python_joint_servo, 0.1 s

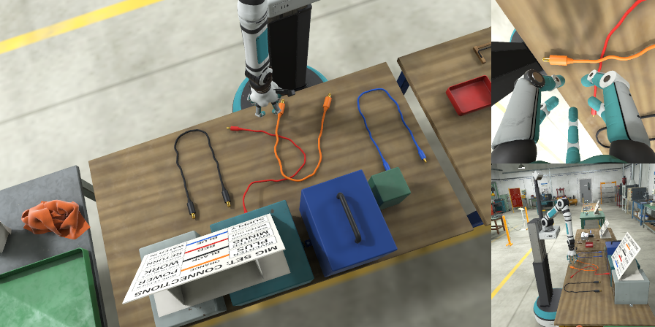R joints 37 47 130 24 7 24, 332 -186 125, -2 8 -100, 10 -99 -8, 54, tips 0 -35 146, 33 -11 147, 21 28 146, -20 28 147, -33 -10 147. Torso joints 916. Base. Camera 1017 -366 1490, -34 2 -94, 33 94 -10
arm.servo_j([0.641, 0.813, 2.275, 0.412, 0.124, 0.418])
arm.gripper.move(0.054)
arm.move_thumb(0.000, -0.035, 0.146)
arm.move_index(0.033, -0.011, 0.147)
arm.move_middle(0.021, 0.028, 0.146)
arm.move_ring(-0.020, 0.028, 0.147)
arm.move_little(-0.033, -0.010, 0.147)
torso.move(0.916)
base.move(0.000, 0.000, 0.000)

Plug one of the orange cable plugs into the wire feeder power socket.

arm.servo_j([0.624, 0.818, 2.269, 0.384, 0.152, 0.304])
arm.move_index(0.034, -0.011, 0.146)
arm.move_middle(0.021, 0.029, 0.146)
arm.move_ring(-0.020, 0.029, 0.147)
arm.move_little(-0.033, -0.011, 0.147)
